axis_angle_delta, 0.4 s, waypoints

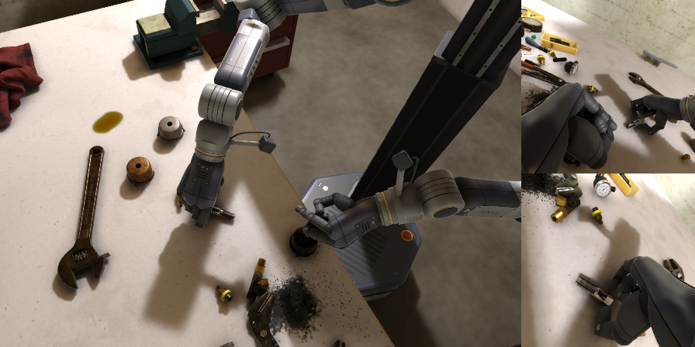R 514 -315 2, 0 0 -100, 96 26 0, 15, tips 17 26 106, 17 68 108, 6 44 74, -10 40 66, -21 39 59. L 453 -141 104, 0 -87 -50, -100 0 0, 0, tips 21 -44 80, 18 -48 125, 6 -44 75, -10 -40 66, -23 -39 59. Camera 796 -78 773, -47 -22 -86, -54 84 8

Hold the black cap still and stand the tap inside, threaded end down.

right position: 0.0 0.0 -0.6; rotation: -0.36 -0.80 0.48 0.1; thumb: 0.0 0.0 0.0; index: -0.1 0.0 -0.1; middle: 0.0 0.0 0.0; ring: -0.1 0.0 0.0; little: 0.1 0.0 -0.1
left position: 0.0 0.0 0.0; rotation: 0.22 -0.07 -0.97 0.1; thumb: 0.0 -0.1 0.1; index: -0.1 0.0 0.0; little: 0.0 0.0 0.0
